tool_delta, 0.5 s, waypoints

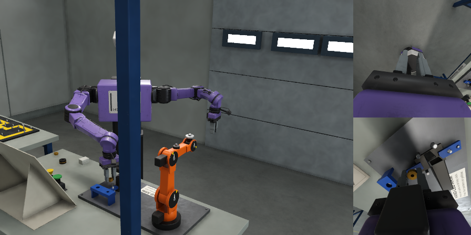R -318 835 1539, -1 100 1, 83 0 56, 27. L 250 710 1952, 0 100 0, -49 -1 -87, 26. Base. Camera 925, 1 31 95, 100 -3 0

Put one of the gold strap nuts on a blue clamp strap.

R487509522501499478474 L500500500500500500500 B500500500
